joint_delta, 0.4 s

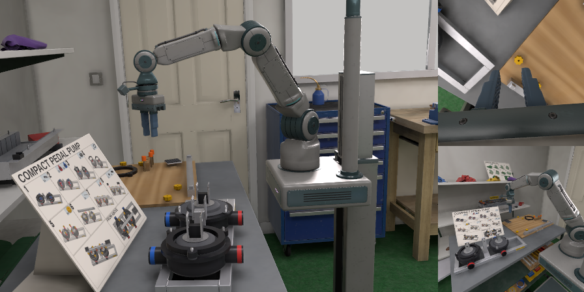R joints -41 31 -33 79 17 75 -38, 585 183 1127, 0 0 -100, 71 -71 0, 27. Torso joints 545. Base. Camera 434 1627 1399, -5 -97 -22, -100 6 -4

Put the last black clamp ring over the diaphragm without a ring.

R616511520518496466331504 B500500500
